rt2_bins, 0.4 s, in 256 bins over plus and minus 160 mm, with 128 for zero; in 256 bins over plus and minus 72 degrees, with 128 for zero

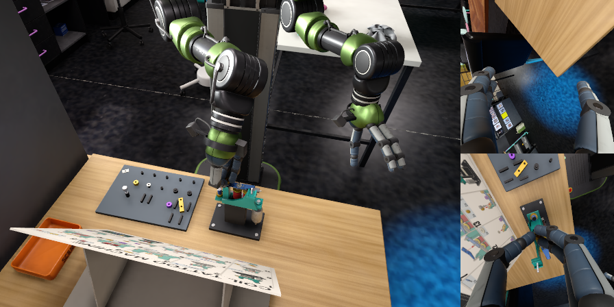R 543 76 1022, -6 2 -100, -96 27 7, 0, tips 0 -11 144, 12 4 145, -12 7 146. L 413 404 1008, 61 33 -72, -63 -34 -69, 126, tips 0 75 145, 12 -74 147, -12 -74 147. Base. Camera 952 165 1533, -68 -13 -72, -20 98 1

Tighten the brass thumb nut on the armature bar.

0 127 127 128 128 128 42 255 128 126 130 128 129 129 128 130 129 128 128 128 128 128 128 0 128 128 128 128 128 128 128 128 128 128 128 128
